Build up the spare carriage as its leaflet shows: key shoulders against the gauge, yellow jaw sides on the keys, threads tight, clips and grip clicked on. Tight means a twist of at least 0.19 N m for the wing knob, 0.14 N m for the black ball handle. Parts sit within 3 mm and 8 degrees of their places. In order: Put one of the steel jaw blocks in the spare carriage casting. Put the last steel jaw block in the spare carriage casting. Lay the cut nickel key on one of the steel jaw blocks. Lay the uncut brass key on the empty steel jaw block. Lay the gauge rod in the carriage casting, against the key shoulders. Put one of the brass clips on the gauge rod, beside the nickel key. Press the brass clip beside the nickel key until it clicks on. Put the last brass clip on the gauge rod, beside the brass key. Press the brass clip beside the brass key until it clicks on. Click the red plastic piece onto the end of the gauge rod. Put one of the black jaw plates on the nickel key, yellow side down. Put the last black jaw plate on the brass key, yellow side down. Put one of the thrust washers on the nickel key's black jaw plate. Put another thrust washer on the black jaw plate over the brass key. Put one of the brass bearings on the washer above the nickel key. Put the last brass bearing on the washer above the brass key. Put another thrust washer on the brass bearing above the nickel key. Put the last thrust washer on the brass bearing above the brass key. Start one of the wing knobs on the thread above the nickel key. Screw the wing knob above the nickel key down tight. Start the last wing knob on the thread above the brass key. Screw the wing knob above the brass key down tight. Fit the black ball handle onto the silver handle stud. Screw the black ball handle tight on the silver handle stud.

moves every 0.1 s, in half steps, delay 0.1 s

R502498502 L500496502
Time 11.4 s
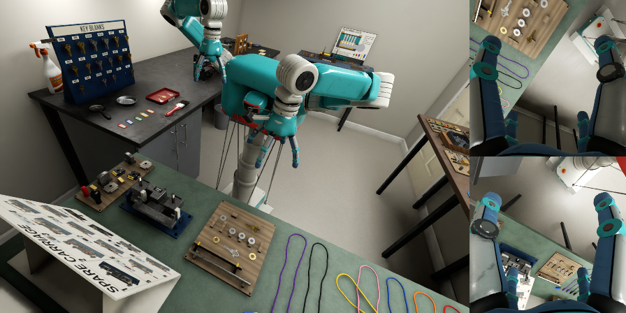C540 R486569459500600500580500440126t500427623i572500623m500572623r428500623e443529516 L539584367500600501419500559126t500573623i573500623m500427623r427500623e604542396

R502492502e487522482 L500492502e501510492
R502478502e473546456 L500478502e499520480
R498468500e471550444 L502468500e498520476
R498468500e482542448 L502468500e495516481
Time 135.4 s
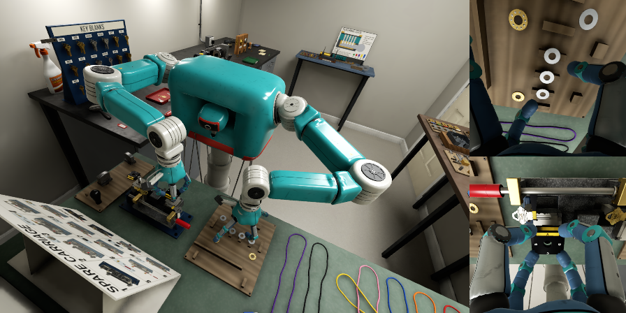C540 R470625359500600500466500594039t500474623i526500623m500526623r474500623e414567405 L528646345500600500447500585052t500538619i596500608m500473612r404500609e599585349

Lt500491495
Lt500494498m500502500
Lt500495499
Ri490499497m499491497r511499496 Lt500495500
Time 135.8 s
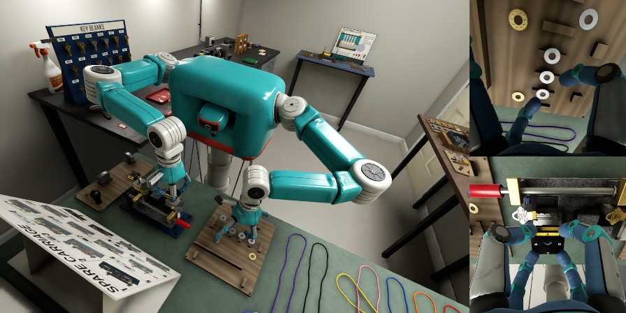C540 R470625359500600500466500594039t500474623i526500623m500526623r474500623e414567405 L528646345500600500447500585033t500525611i596500608m500479611r404500609e599585349

R500498502i490499497m499491497r511499496 Lt500497500
R502508502i490499497m499491497r511499496 Lt500496499i499500501m500504498r501500501
R502520502i490499497m499491497r511499496 Lt500498500i501500500m500500499r500500499
R500524502500502500500i490499496r511499496 Lt500499500m500499500r500500499
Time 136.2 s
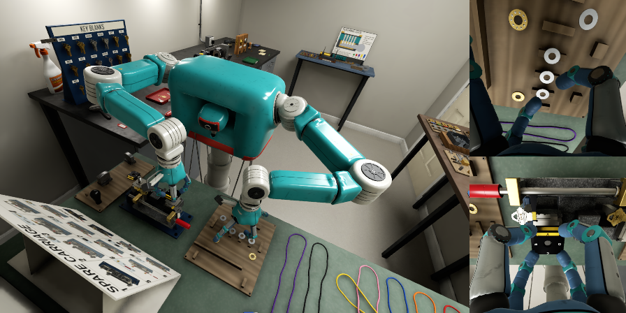C540 R470626359500600500466500594039t500474623i526500623m500526623r474500623e414568405 L528646345500600500447500585028t500521611i596500609m500480611r404500609e599585349

R500520500i490499496r511499496 Lm500498501r499500499
R500516502i490499496m499491496r511499496
R500510502i490499497m499491497r511499496 Lr500500501
R500504502i490499497m499491497r511499496 Lr501500501
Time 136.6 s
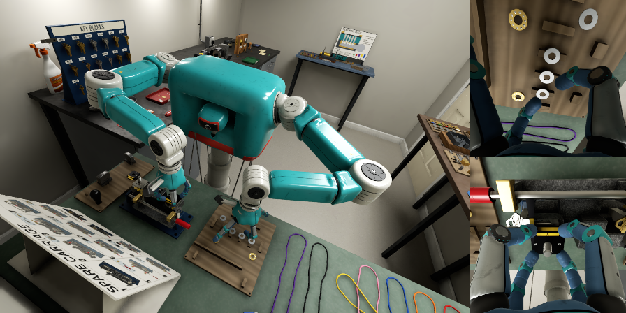C540 R470632359500600500467500594039t500474623i526500623m500526623r474500623e414570404 L528646345500600500447500585027t500520611i597500608m500480611r403500608e599585349

Ri490499497m499491497r511499496
Ri490499497m499491497r511499496
Ri490499497m499491497r511499496 Lr498500498
Ri490499497m499491497r511499496
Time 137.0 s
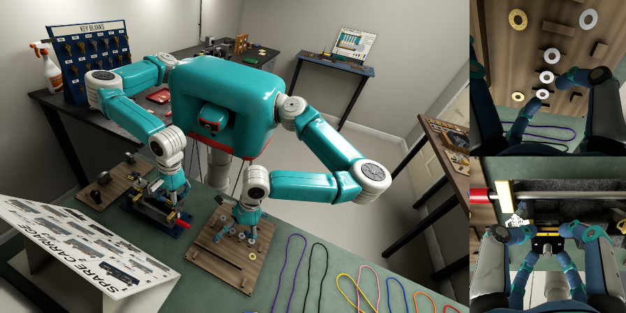C540 R470632359500600500467500594039t500474623i526500623m500526623r474500623e414571405 L528646345500600500447500585027t500520611i597500608m500480611r406500611e599585349

R500500502i490499496m499490497r511499496
R498500502i490499496m499490497r511499496
Ri490499496m499490497r511499496
R500500500i490499497m499491497r511499496
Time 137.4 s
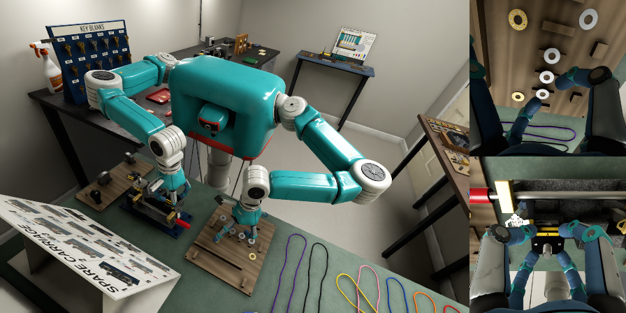C540 R470632359501600500467501594039t500474623i526500623m500526623r474500623e414571405 L528646345500600500447500585027t500520611i597500608m500480611r405500610e599585349

Ri490499497m499491497r511499496
R502500500
R504500501
hold
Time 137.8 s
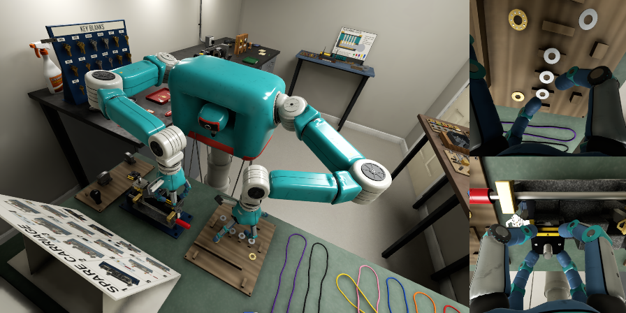C540 R470632359500600500467500594038t500474622i526500623m500526623r474500623e414571404 L528646345500600500447500585027t500520611i597500608m500480611r405500610e599585349

R503500504
R501500506i490499496m499490496r511499496
R499500504
R496500503
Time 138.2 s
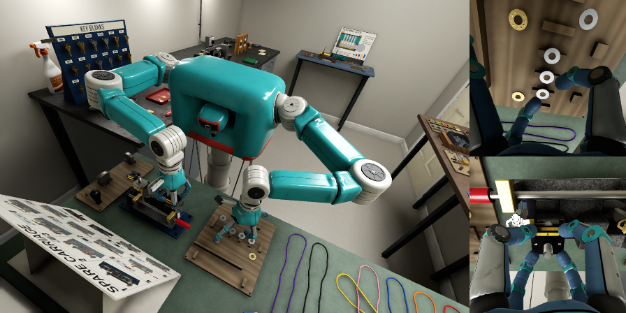C540 R470632359500600499467501595039t500474622i526500623m500526623r474500623e414571405 L528646345500600500447500585027t500520611i597500608m500480611r405500610e599585349

R498500502
R500500500i490499497m499491497r511499496
R502500500
hold
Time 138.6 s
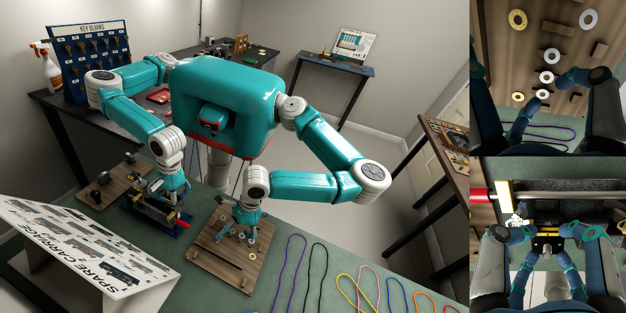C540 R470632359501600500467501594038t500474622i526500623m500526623r474500623e414571405 L528646345500600500447500585027t500520611i597500608m500480611r405500610e599585349

hold
hold
Rt500503499i495499498m500495498r506499498
Rt500499500i499500500m500499500r501500500
R500498502t500498500i502500500m500501500r498500500
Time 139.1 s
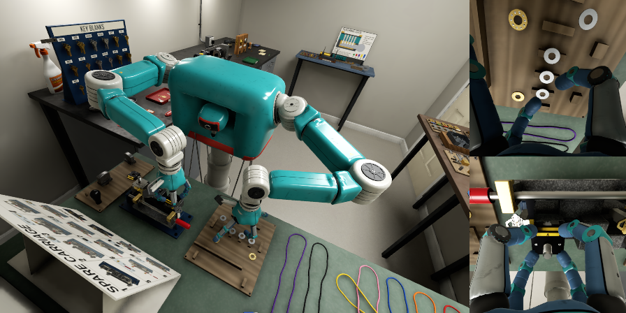C540 R470632359500600500467500594039t500474622i526500623m500526623r474500623e414571404 L528646345500600500447500585027t500520611i597500608m500480611r405500610e599585349

Rt500497500i503500500m500503500r497500500
Rt500496500i504500500m500504500r496500500
Rt500496500
Rt500496501
Rt500497501
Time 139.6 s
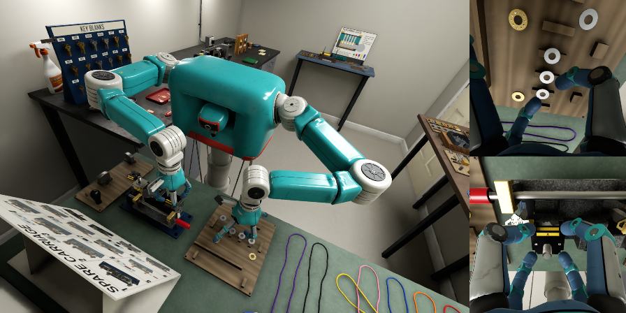C540 R470632359500600500467500594047t500470622i531500623m500530623r470500623e414571405 L528646345500600500447500585027t500520611i597500608m500480611r405500610e599585349

Rt500497501i501500500
hold
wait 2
R500474502t500498500
R495452507
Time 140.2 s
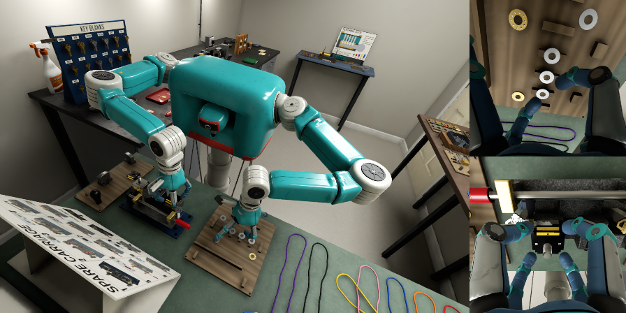C540 R470632359500600500467500594049t500468623i532500623m500531623r469500623e414571405 L528646345500600500447500585027t500520611i597500608m500480611r405500610e599585349

R464452532500502500500t500501500i501500500m500502500r498500500
R432464561500504500500t500501500
R413478578500504500500
R408488583500504500500
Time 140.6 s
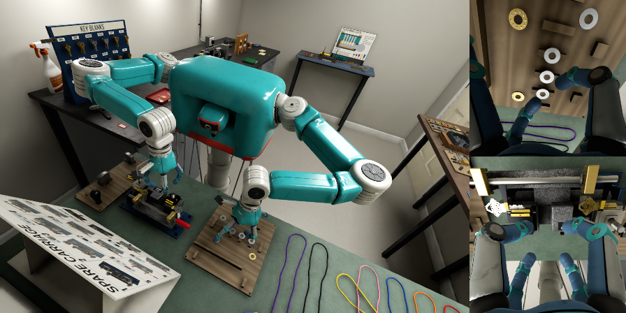C540 R460623367500600500469501595051t500468623i532500623m500532623r468500623e404565409 L528646345500600500447500585027t500520611i597500608m500480611r405500610e599585349

R408492583500506500500t500499501
R408492583502506502500
R406494583502504502500
R408498583502504500500e426490598
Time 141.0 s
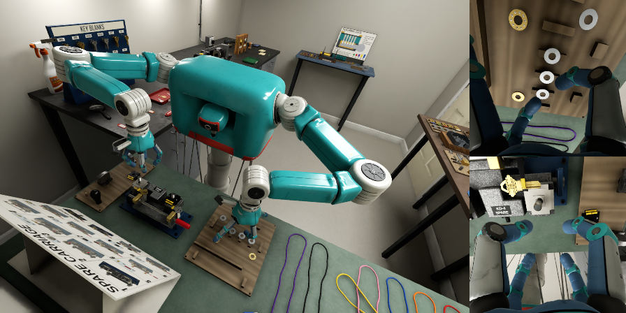C540 R442622383500600499472501596052t500467623i533500623m500533623r468500623e383563425 L528646345500600500447500585027t500520611i597500608m500480611r405500610e599585349

R416520576500506500500e434500599
R431550563
R457574539
R484586515
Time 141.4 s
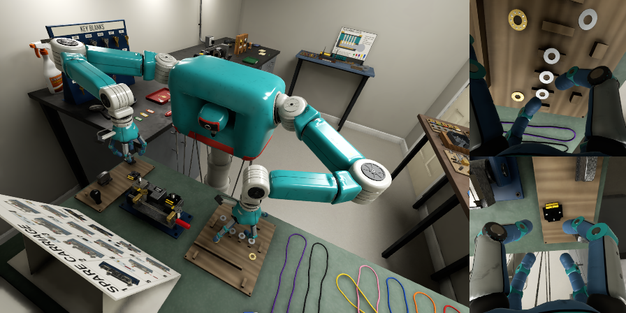C540 R423629400500600499476501597052t500467624i533500623m500533623r468500623e369564446 L528646345500600500447500585027t500520611i597500608m500480611r405500610e599585349

R498574502
R502550500
R502522500500502500500
hold
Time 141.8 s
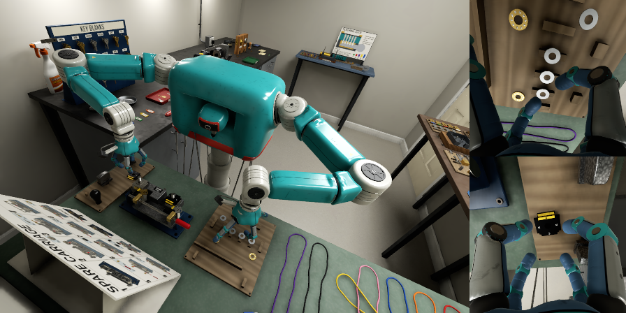C540 R422643401500600500476500597052t500467624i533500623m500533623r468500623e367573446 L528646345500600500447500585027t500520611i597500608m500480611r405500610e599585349

R500498502
hold
hold
hold
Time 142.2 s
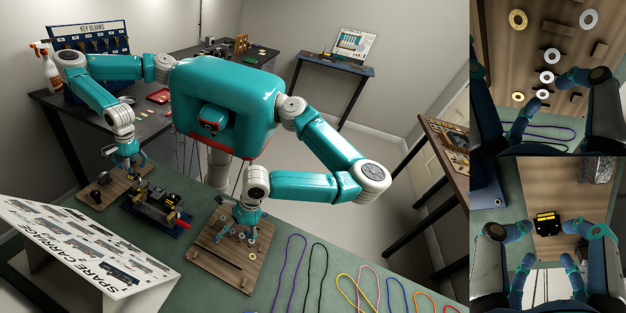C540 R422644401500600500476500597052t500467624i533500623m500533623r468500623e367574446 L528646345500600500447500585027t500520611i597500608m500480611r405500610e599585349

R502514500
R500534498
R500542500 L500498502
R500540500
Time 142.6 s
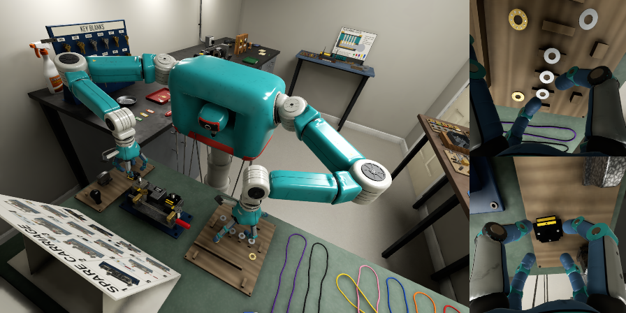C540 R422649401500600500476500597052t500467624i533500623m500533623r468500623e368576446 L528646345500600500447500585027t500520611i597500608m500480611r405500610e599585349

R500532502
R500520502e503508495
R500508502
hold
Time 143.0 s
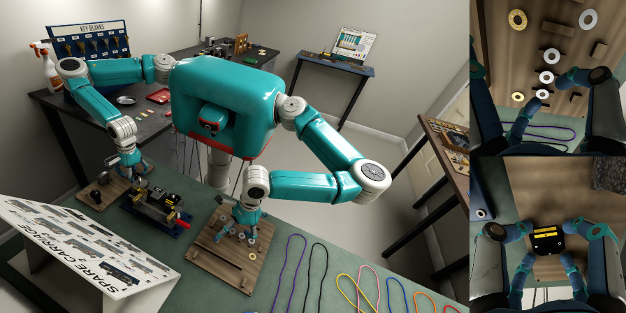C540 R422655401500600500476500597052t500467624i532500623m500533623r468500623e368580445 L528646345500600500447500585027t500520611i597500608m500480611r405500610e599585349

hold
R500496500500482500500t500506500i495500500m500495500r505500500
R500494500500464500500
R502494502500474500500t500506500i495500500m500495500r505500500
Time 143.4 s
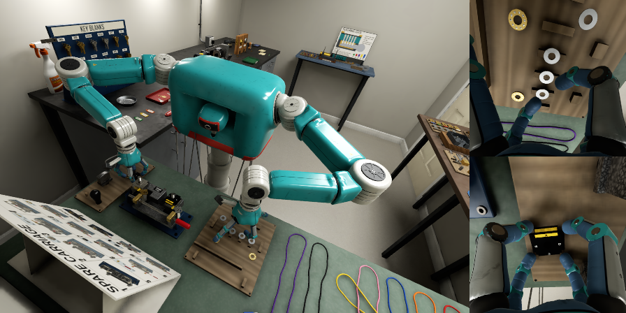C540 R422655401500600500471500596051t500468624i532500623m500532623r468500623e368580445 L528646345500600500447500585027t500520611i597500608m500480611r405500610e599585349

Rt500506500i495500500m500495500r505500500
R500496502498498500500t500506500i495500500m500495500r505500500
Rt500501500i498500500m500499500r506500500
R500498500500500500500t500504498i495500498m500494498r505500498
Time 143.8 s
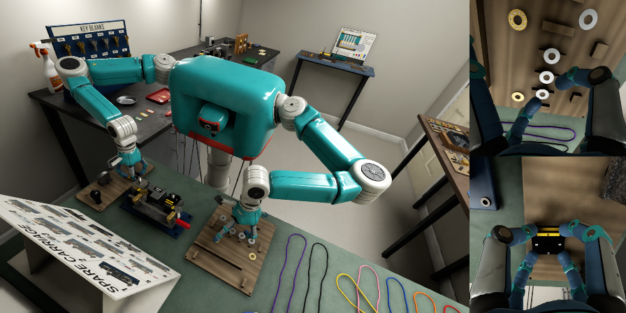C540 R422654401500600499460501592040t500474624i527500624m500528624r473500624e368579445 L528646345500600500447500585027t500520611i597500608m500480611r405500610e599585349

Rt500508496i490500496m500489496r510500496
Rt500509496i489500496m500488496r511500495
R500492502m500489496
R500472502r510500496
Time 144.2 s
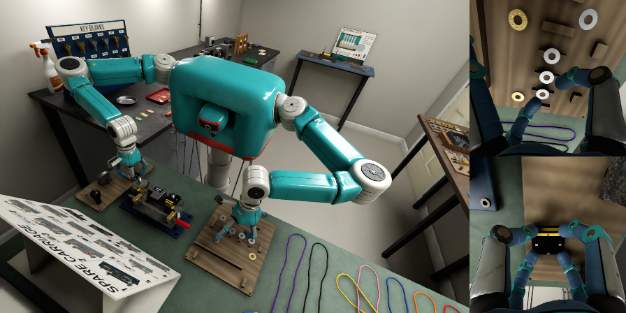C540 R422655401500600500460500592039t500475623i526500623m500527623r474500623e368579445 L528646345500600500447500585027t500520611i597500608m500480611r405500610e599585349

R502448502
R506418497
R510398488
R527400464500502500500e523446466
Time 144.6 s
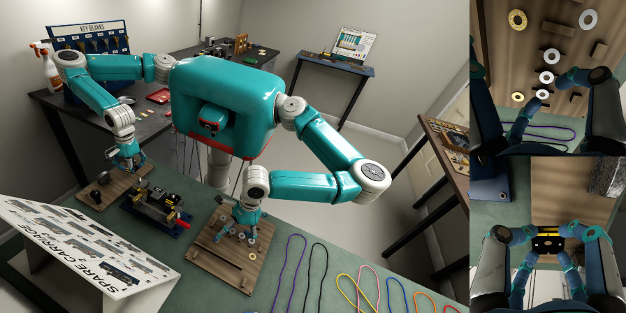C540 R422644400500600500460500592038t500475623i526500623m500527623r474500623e368574445 L528646345500600500447500585027t500520611i597500608m500480611r405500610e599585349

R543416439502506500500
R555430421502506500500
R558442416500506500500
R553450423500506500500
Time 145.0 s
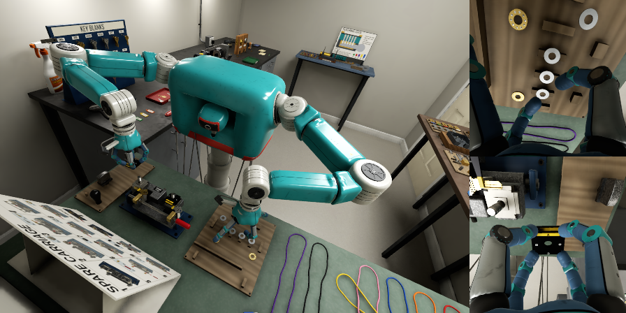C540 R430626388500600500463500593038t500475623i526500623m500527623r474500623e375564434 L528646345500600500447500585027t500520611i597500608m500480611r405500610e599585349

R545460436500504500500
R530482459498502500500
R515504481498502500500
R503510495
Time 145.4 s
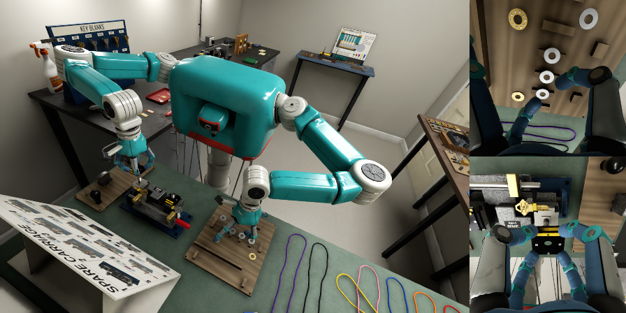C540 R440619373500600500466500594038t500475623i526500623m500527623r474500623e386562422 L528646345500600500447500585027t500520611i597500608m500480611r405500610e599585349

hold
hold
R502496502
R500498502
